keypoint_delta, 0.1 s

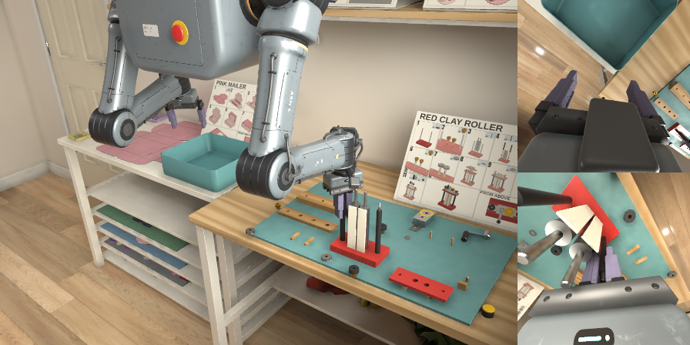R 182 664 1116, 0 100 0, -94 0 -34, 13. L -273 517 1512, 6 97 25, 98 -1 -19, 94. Base. Camera 783, -3 43 90, 100 7 0

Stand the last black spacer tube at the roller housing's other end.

R500500500514500505486500495 L500500500 B500500500
